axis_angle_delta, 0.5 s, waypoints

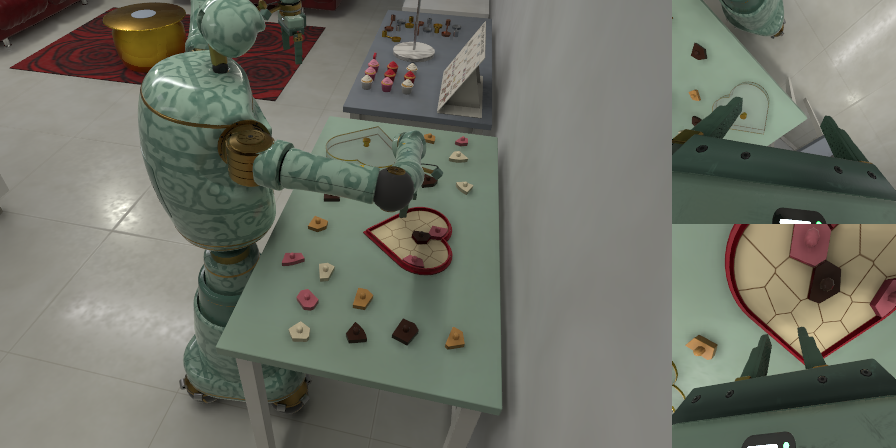R 478 -211 935, -1 -1 -100, -31 -95 1, 38. L 334 300 1220, 0 0 -100, 0 100 0, 110. Base. Camera -114 -1129 1842, 29 68 -67, 92 -38 1

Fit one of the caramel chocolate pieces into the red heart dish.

right position: 4.0 15.6 -0.4; rotation: 0.00 0.00 1.00 30.4
left position: 0.0 0.0 0.0; rotation: -0.90 0.43 -0.01 0.1
base: 0.0 0.0 0.0
